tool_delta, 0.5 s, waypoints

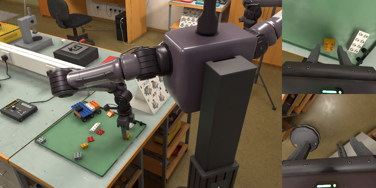R 561 668 1367, 0 100 0, 95 0 32, 110. L -101 922 999, -1 100 0, 22 0 97, 44. Base. Camera 970, -2 57 82, 100 3 0

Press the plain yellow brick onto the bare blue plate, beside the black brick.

R500500500500500500500 L499500525500500500500 B500500500
